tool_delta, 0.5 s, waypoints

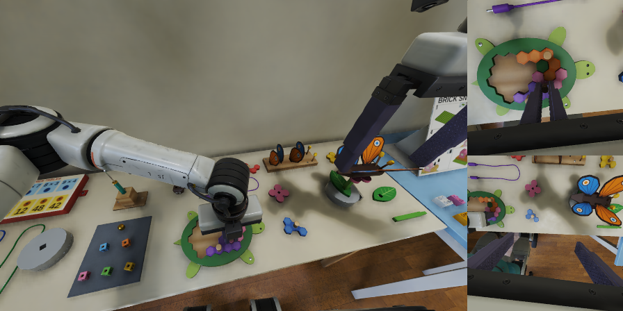R 249 186 180, 0 100 0, 100 0 8, 128. L -7 464 151, 0 100 0, 98 0 21, 13. Base. Camera 495, 0 70 72, 100 0 0

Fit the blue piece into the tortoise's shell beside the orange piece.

R505479583500500499429 L501497459500500500510 B500500500
